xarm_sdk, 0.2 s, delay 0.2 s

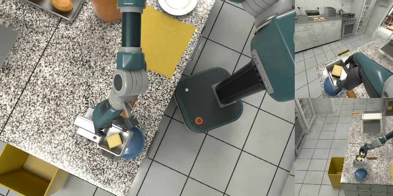R 575 27 1203, -3 48 -88, 99 -10 -9, 33, tips 15 14 125, 15 80 126, 6 44 74, -10 40 66, -22 40 59. Camera 481 68 2055, -5 -12 -99, -94 35 0
arm.set_servo_cartesian([575.2, 27.3, 1202.6, -174.4, -28.1, 81.5])
arm.set_gripper_position(290)
arm.move_thumb(14.8, 13.8, 124.5)
arm.move_index(14.6, 79.6, 125.6)
arm.move_middle(6.3, 43.6, 73.9)
arm.move_ring(-9.6, 40.2, 65.8)
arm.move_little(-21.7, 39.5, 59.1)

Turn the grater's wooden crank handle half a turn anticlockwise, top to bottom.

arm.set_servo_cartesian([556.9, 2.9, 1206.9, -160.6, -31.6, 62.7])
arm.set_gripper_position(287)
arm.move_thumb(14.7, 13.6, 124.5)
arm.move_index(14.9, 79.6, 125.1)
arm.move_middle(6.3, 43.6, 74.0)
arm.move_ring(-9.6, 40.2, 65.9)
arm.move_little(-21.5, 39.5, 58.7)
